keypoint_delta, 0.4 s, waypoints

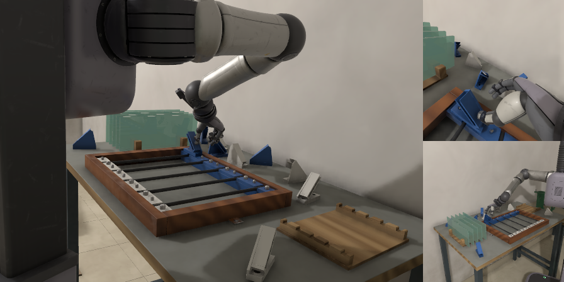R -3 240 1070, -27 89 36, 82 2 57, 39, tips 13 13 105, 20 65 105, 6 65 105, -8 34 55. Base. Camera 1113, 2 22 98, 100 -7 0

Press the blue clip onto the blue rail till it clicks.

R500499498505500505496500498t508506499i500500500m500500500r500500500 B500500500
